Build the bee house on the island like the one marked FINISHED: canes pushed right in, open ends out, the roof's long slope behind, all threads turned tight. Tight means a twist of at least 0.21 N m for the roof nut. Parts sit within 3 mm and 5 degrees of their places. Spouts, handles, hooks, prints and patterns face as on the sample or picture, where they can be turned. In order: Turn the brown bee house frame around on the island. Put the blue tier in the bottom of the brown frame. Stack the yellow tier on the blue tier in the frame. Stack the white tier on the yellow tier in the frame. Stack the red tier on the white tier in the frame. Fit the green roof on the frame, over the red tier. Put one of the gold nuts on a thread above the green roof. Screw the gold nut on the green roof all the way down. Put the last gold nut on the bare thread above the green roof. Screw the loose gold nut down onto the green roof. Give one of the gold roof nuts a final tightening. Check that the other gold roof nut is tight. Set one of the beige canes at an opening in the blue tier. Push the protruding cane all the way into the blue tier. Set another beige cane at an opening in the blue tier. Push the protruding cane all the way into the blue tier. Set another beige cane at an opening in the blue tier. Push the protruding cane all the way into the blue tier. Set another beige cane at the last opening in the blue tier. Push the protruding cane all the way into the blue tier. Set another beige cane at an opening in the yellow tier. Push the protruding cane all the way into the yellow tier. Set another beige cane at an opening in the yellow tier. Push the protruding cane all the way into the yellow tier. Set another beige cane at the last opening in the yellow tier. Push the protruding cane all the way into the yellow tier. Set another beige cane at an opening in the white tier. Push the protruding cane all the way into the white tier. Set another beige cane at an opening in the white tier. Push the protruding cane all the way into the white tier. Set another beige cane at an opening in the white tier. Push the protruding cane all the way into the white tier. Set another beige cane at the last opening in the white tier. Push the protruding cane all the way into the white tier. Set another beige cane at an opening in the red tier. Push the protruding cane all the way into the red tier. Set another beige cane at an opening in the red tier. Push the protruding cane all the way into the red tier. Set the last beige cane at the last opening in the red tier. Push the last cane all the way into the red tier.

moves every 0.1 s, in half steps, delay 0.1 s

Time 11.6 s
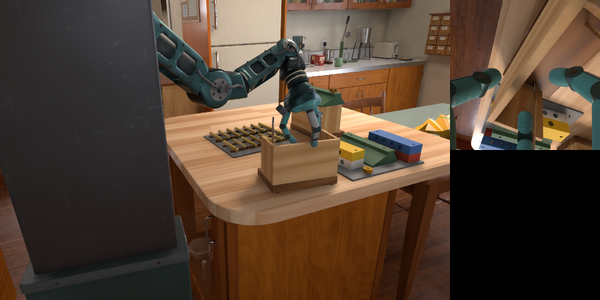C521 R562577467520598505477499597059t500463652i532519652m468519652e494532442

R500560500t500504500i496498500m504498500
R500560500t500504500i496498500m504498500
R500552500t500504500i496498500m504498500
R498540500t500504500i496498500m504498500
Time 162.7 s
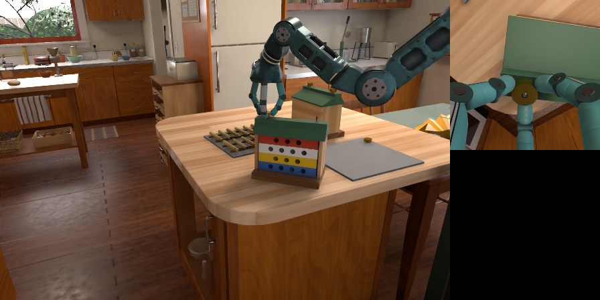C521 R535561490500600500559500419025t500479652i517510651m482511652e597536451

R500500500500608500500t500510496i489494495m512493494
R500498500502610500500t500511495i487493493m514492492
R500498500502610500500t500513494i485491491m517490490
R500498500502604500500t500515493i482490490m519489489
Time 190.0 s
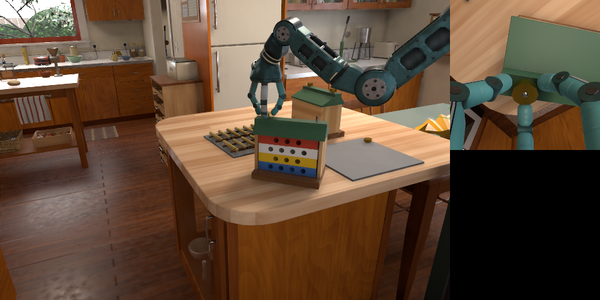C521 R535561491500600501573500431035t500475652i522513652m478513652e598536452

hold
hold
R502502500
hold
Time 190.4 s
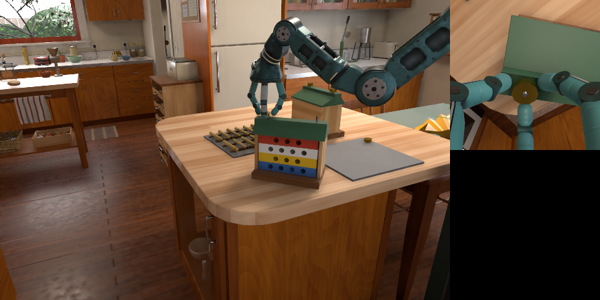C521 R535561491500600501572500431035t500474652i522513652m478513652e599537452

hold
hold
R500500500500504500500t500505500i496498500m504498500
R500502500500508500500
R500502500500510500500i496498500m504498500
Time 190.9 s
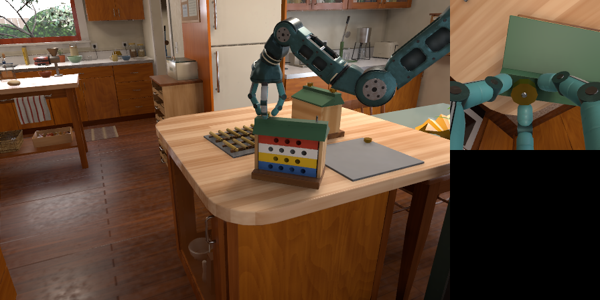C521 R535562490500600501570500429030t500477652i520512652m480512653e599537452

R500500500500516500500t500503499i496498498m504497498
R500500498500550500500t500508496i489494494m512493494
R500500498500590500500i490494495m511494495
R500500500500608500500t500509496i490494496m511493495
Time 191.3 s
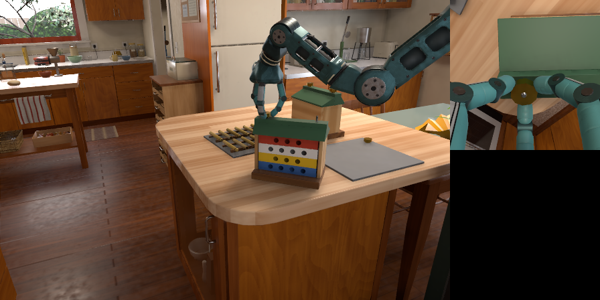C521 R535562490500600500539500408024t500479652i517510651m482510652e595535450

R500498502500610500500t500512495i488493494m514492493
R500498500502610500500t500514494i485491492m516490491
R502498500502604500500
R502498500502566500500i485491492m517490491
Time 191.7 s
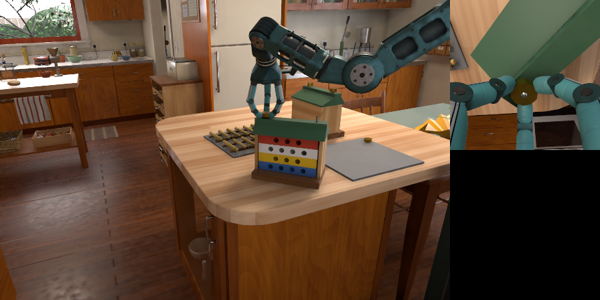C521 R535562490500600500461500408024t500479652i516509651m483510652e587525451

R502498500500524500500t500515493i483490491m519489490
Rt500516492i481488489m520488488
Ri480488488m520488488
Rt500512495i485491492m515491492
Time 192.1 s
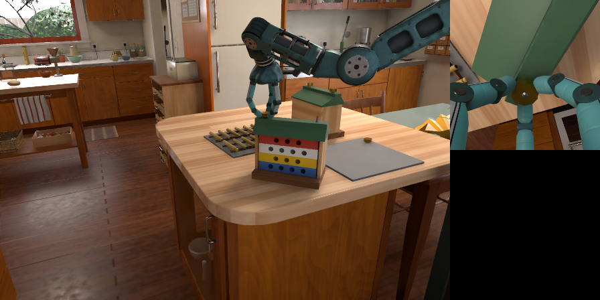C521 R535562491500600500451500413023t500480651i517510651m483510651e585523452

Rt500504499i495497498m505497498
R500496498t500499500i501500500m499500500
Rt500499500m499501500
Rt500498500i501501500m499501500
R500498500t500498500i502501500m498501500
Rt500494500i505503500m495503500
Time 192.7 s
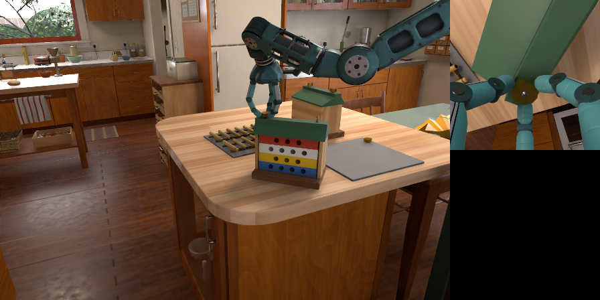C521 R535561490500600500451500413029t500477652i519511652m481511652e585523452

Rt500493500i506504500m494504500
hold
hold
R500496500i503502500m498501500
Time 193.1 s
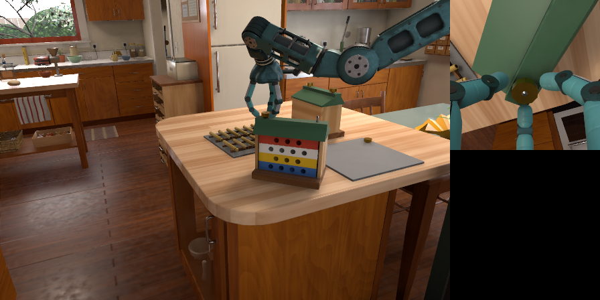C521 R535561490500600500451500413042t500470652i525514652m475514652e585523452

R500494500t500494500i507504500m493504500
R500488500t500492500i508504500m493504500
R500486498
R500488498m497502500
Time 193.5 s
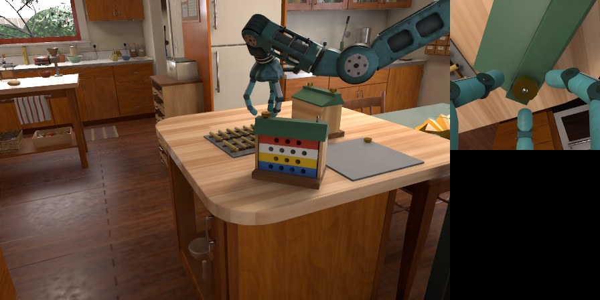C521 R535559490500600500451500413057t500463652i532518652m469518652e585522452

R500494500
R500496500
R502494500
R502492500502498502500
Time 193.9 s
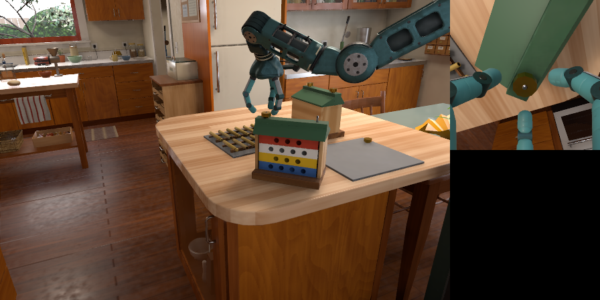C521 R535558490500600500451500413059t500462652i533519652m467519652e585522452

R502490500504496504500
R506488504
R514486512502496500500
R536496534502494500500
